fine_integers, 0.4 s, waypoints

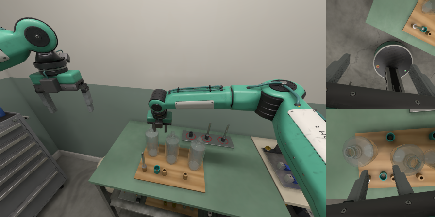R 634 -19 263, 26 -2 -97, -13 -99 -1, 44. L 514 275 479, 0 0 -100, 0 -100 0, 110. Base. Camera 145 -4 704, 84 -5 -54, -6 -100 0
63406,-1885,26277,31017,-2125,4118,4422,51387,27509,47880,31412,10,-40,11000,0,0,0

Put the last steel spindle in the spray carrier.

58866,5144,21795,31045,-2107,4105,4422,51388,27495,47882,31423,8,-43,11000,6,5,3
